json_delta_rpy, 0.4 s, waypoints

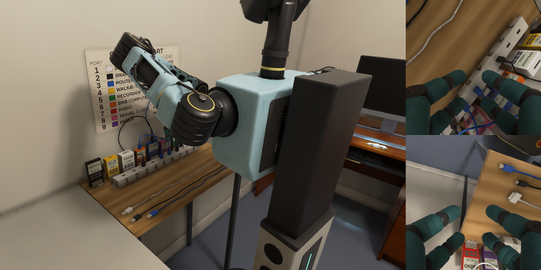R 367 -276 140, 19 12 -97, -44 90 2, 27, tips 19 -22 131, 19 22 131, -19 18 131, -19 -19 131. L 410 61 148, 14 38 -91, 61 69 39, 17, tips 19 17 131, 19 -16 131, -19 -17 131, -19 17 131. Base. Camera -322 557 579, 68 -60 -42, -65 -76 5

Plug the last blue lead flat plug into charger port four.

{"right": {"position": {"x": -18.3, "y": -35.1, "z": 0.7}, "rotation": {"roll": -2.7, "pitch": 4.3, "yaw": -6.9}, "grip": 0.25, "index": {"index_x": 0.0, "index_y": -0.1, "index_z": 0.0}, "middle": {"middle_x": 0.0, "middle_y": 0.0, "middle_z": 0.1}, "ring": {"ring_x": 0.0, "ring_y": 0.1, "ring_z": -0.6}}, "left": {"position": {"x": -27.7, "y": 30.3, "z": -12.1}, "rotation": {"roll": 13.4, "pitch": 14.2, "yaw": -18.2}, "thumb": {"thumb_x": 0.0, "thumb_y": -0.5, "thumb_z": 0.4}, "index": {"index_x": 0.0, "index_y": -0.5, "index_z": -0.8}, "middle": {"middle_x": 0.0, "middle_y": 0.1, "middle_z": 0.1}, "ring": {"ring_x": 0.0, "ring_y": 0.3, "ring_z": 0.1}}, "base": {"forward": 0.0, "left": -0.1, "turn_left": 0.0}}
